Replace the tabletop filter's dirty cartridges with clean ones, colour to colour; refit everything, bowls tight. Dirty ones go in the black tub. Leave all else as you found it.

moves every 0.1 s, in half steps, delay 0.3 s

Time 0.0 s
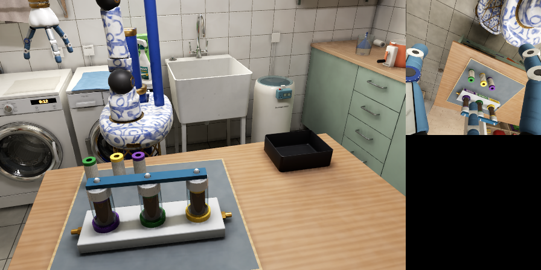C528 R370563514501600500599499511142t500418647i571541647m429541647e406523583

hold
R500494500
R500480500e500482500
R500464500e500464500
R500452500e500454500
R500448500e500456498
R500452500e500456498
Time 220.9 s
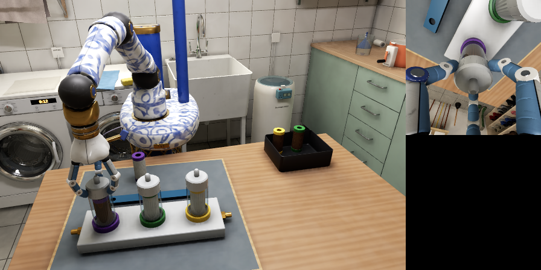C528 R431621406500600500530500405052t500466646i529516646m471517646e435537485

R500494500500384500500
R500494502500384502500
R500494502500384502500
R500494500500384500500
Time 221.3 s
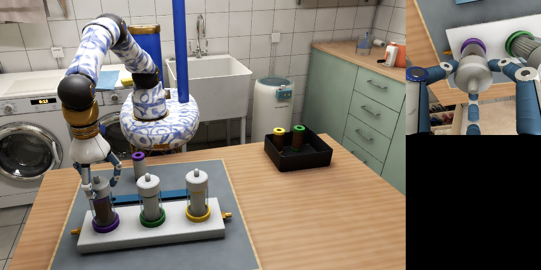C528 R431621406500600500591500458052t500466646i529516646m471517646e431538485

R500492500500386500500
R500492502500386500500
R500492502500384500500
R500492502500386500500
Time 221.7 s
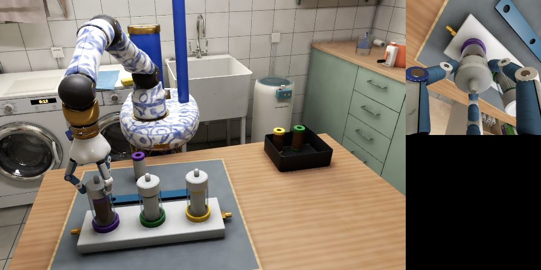C528 R431621406500600500591500541052t500466646i529517646m471517646e426539485

R500490502500400502500
R500490502500420502500
R500492502500454500500
hold
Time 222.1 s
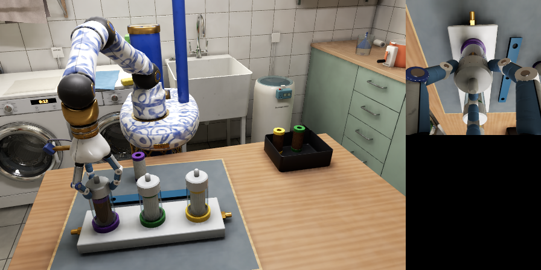C528 R431621406500600500531500595052t500466646i529516646m471517646e422541485

hold
hold
R502480500
R500456500
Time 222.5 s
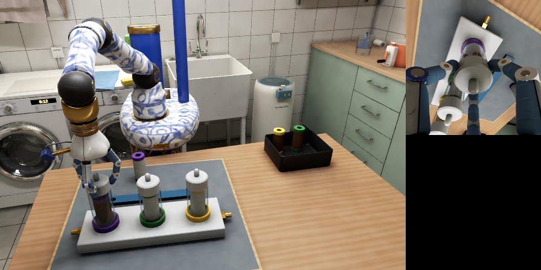C528 R431619406500600500494500600052t500466646i529516646m471517646e420541486

R500432502e501490508
R500418502e502492506
R500412502e502496502
R502412502e504500498
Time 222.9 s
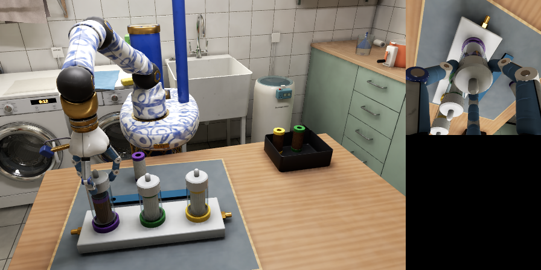C528 R431615406500600500494500600052t500466646i529516646m471517646e420540486

R500412504e506504494
R497416510502506500500m519488492e508502497
R487434539500528500500e490468531
R479456573500554500500
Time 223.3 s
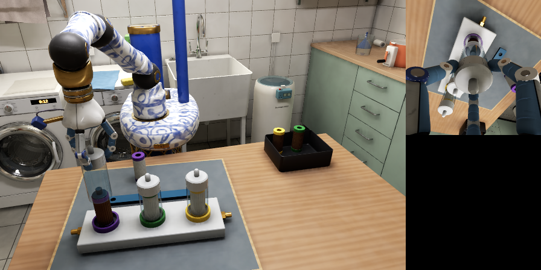C528 R431597406500600500494500600052t500466646i529516646m471517646e421539487

R471488602500570500500
R470520608500576500500
R471556602500574498500
R473578592502568498500
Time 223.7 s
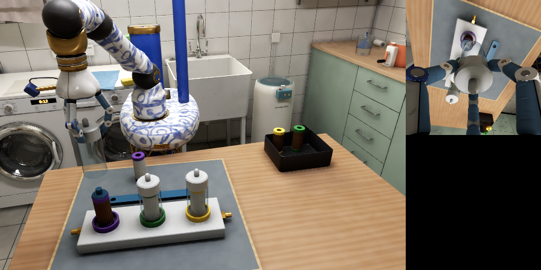C528 R429584414500600499514501599052t500466646i529516646m471517646e419532494

R476588586502564498500
R476588584502560500500
R476590582500558500500
R477594572500552500500
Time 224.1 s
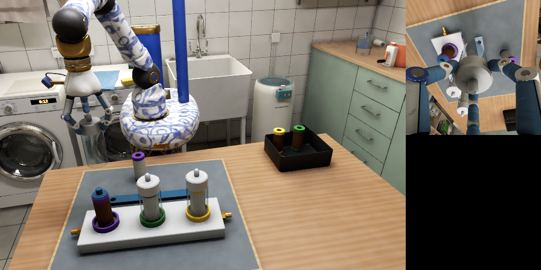C528 R423593435500600499562501578052t500466646i529516646m471517646e418518516

R484598549500536500500
R492596524502516500500
R498578506502504500500
R500556500
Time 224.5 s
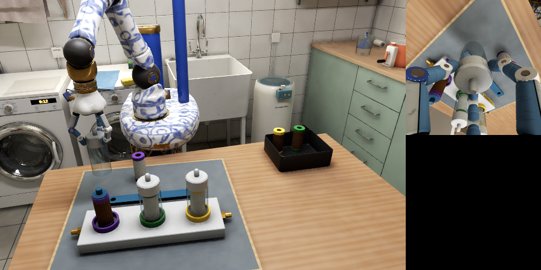C528 R418613452500600499589500545052t500466646i529516646m471517646e422514525

R500536500
R500520500
R500508500
hold
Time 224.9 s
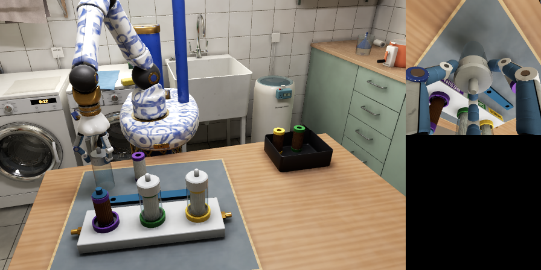C528 R417630456500600500592500538052t500466646i529516646m471517646e418517520

hold
R500502500500498500500t500512497i485492495m514491495
R498500500500494500500t500504499i495497499m505497499
R498500500500492500500t500499500i501500500m500501500
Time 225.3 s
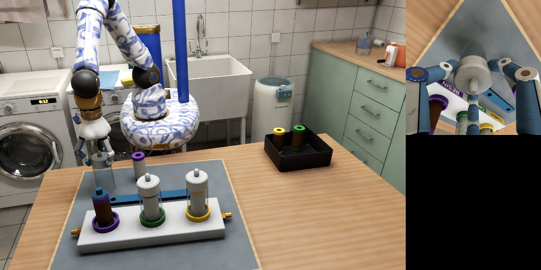C528 R417632456500600500592500539052t500466646i529516646m471517646e417517518

R500500500500492500500t500499500i501500500m499501500
R500500500500492500500t500498500i501501500m499501500
R500496500500492500500t500498500i502501500m498501500
R500476500t500495500i505503500m496502500
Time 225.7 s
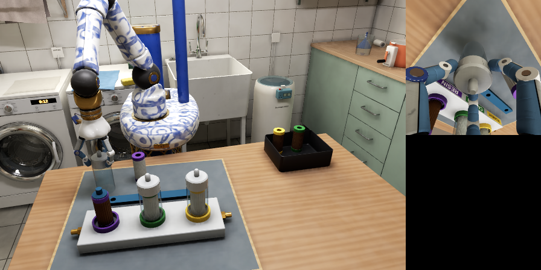C528 R417632456500600500591500542055t500464646i531517646m469517646e417517519

R500452500t500496500m496502500
R502428500m497502500
R504416494500504500500
R511422461500520500500
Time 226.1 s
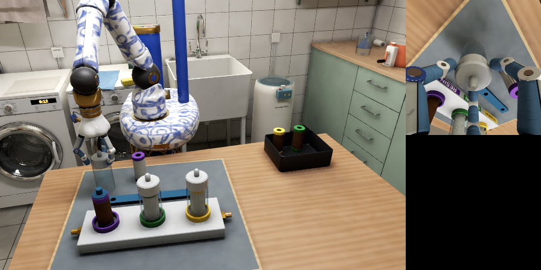C528 R417629456500600500589500546062t500460646i534519646m467519646e417517520

R522440423500538498500
R530464392500554498500
R535482376500562500500
R538490368500566500500
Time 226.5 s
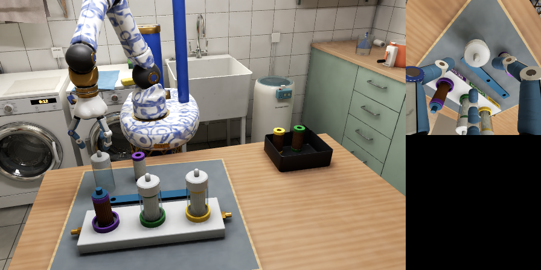C528 R418613450499600499593501537066t500459646i536520646m465520646e423514525

R538494368498566500500
R535504380498562500500
R532516396498554500500
R519530433498534500500
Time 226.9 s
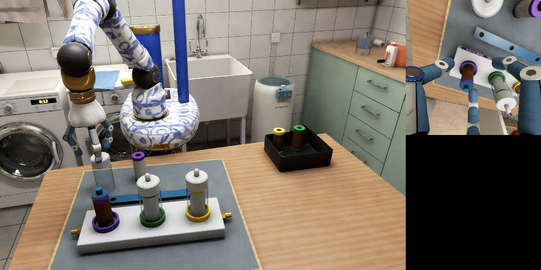C528 R426608425500600501600500494066t500459646i536520646m465520646e420523506

R508538469498516500500
R501526492
hold
R500502500
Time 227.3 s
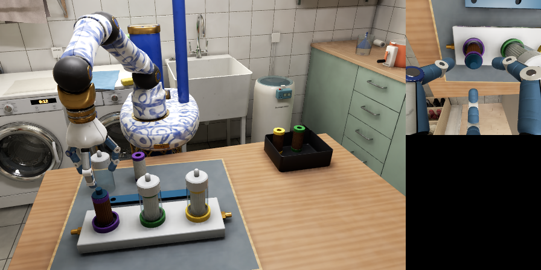C528 R431613407500600501593500463066t500459646i536520646m465520646e425537487

hold
R500502500t500502500i498499500m502499500
R500510500t500508500i493497500m507496500
R502518500t500511500i490495500m510494500
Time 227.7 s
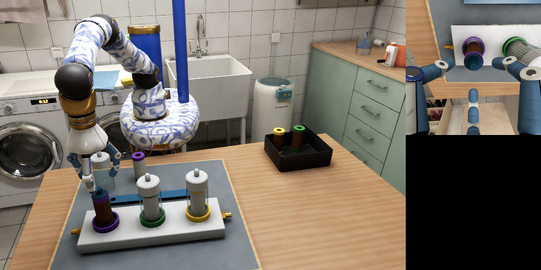C528 R431615406500600500592500462066t500459646i536520646m465520646e425539486

R502522500498500502500t500511500i490495500m510495500
R502522500t500511500i490494500m510495500
R500518500500500500500t500502500i499499500m501499500
R500516500t500504499i494496498m506496498e490508495
